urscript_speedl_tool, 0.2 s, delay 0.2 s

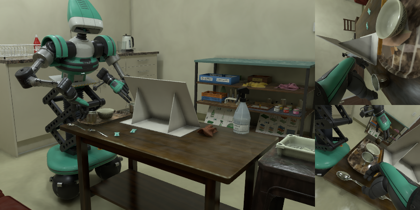R -421 411 1513, -12 99 9, 62 0 78, 22, tips 15 28 124, 24 65 125, 6 65 126, -10 40 66, -22 39 60. L -198 374 1827, 61 74 29, -42 -1 91, 83, tips 15 2 125, 24 -96 125, 6 -96 125, -10 -40 66, -21 -39 60. Base. Camera 1092, 0 22 98, 100 0 0

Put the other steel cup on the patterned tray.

speedl(in_tool([0.000, 0.000, 0.000, 0.00, 0.00, 0.00]), a=5) # right
rq_move(196) # right
set_thumb([0.000, 0.000, 0.000]) # right
set_index([0.000, 0.000, 0.000]) # right
set_middle([0.000, 0.000, 0.000]) # right
set_ring([0.000, 0.000, 0.000]) # right
set_little([0.000, 0.000, 0.000]) # right
speedl(in_tool([0.002, 0.004, 0.079, 0.14, 0.01, 0.17]), a=5) # left
rq_move(32) # left
set_thumb([0.000, 0.000, 0.000]) # left
set_index([0.000, 0.000, 0.000]) # left
set_middle([0.000, 0.000, 0.000]) # left
set_ring([0.000, 0.000, 0.000]) # left
set_little([0.000, 0.000, 0.000]) # left
set_base([0.000, 0.000, 0.00])
